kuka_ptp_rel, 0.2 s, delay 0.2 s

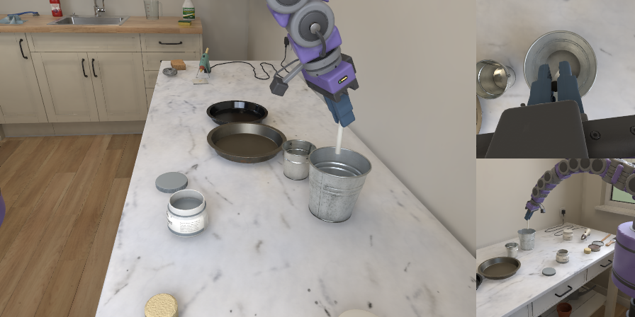R joints -7 23 -1 12 10 10 -16, 811 133 231, 50 15 -86, 30 -95 0, 10. Torso joints 272. Base. Camera 561 -482 487, 7 87 -49, 100 -6 3

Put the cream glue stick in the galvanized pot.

PTP_REL {A1 0.03, A2 1.27, A3 -0.09, A4 -1.07, A5 -1.03, A6 0.55, A7 1.04}
GRIP(0.0)
